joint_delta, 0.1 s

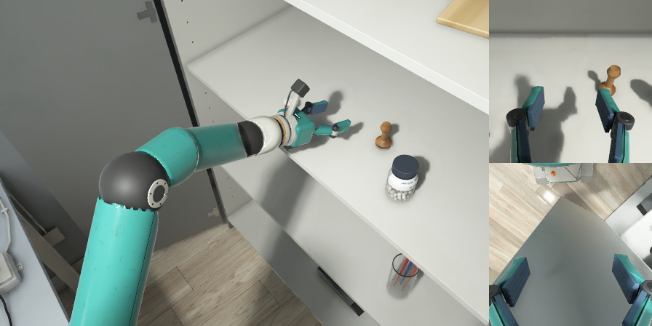R joints -51 32 56 -13 108 49, 367 53 292, 0 0 -100, 0 100 0, 96. L joints 68 25 85 117 28 41, 395 810 85, 72 61 -34, 65 -76 0, 64. Torso joints 498. Camera 383 120 783, -18 61 -77, 98 13 -13

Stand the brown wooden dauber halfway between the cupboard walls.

L445508467453450553500
